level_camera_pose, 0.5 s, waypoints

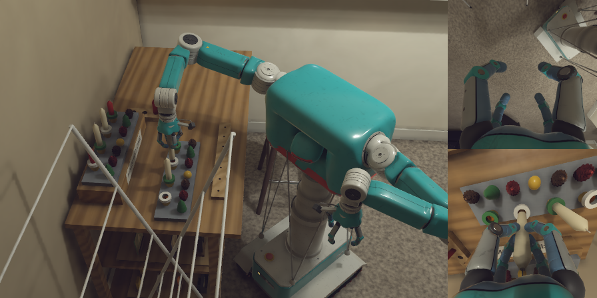R -201 1188 1253, 0 100 -1, -86 -1 -50, 16, tips 0 -14 123, 14 0 123, 0 16 123, -16 0 123. L 347 1137 813, 1 100 0, -63 1 78, 70, tips 0 42 123, 41 0 123, 0 -41 123, -42 0 123. Base. Camera 2100, 0 70 72, 100 0 0
R450797563500600499414499450016t500500500i500500500m500500500r500500500 L587784453501600500437501578070t500500500i500500500m500500500r500500500 B500500500

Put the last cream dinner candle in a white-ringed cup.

R450799563499600500414499450001t500508496i490502495m499489495r512502494 Li501500500m500499500r499500500
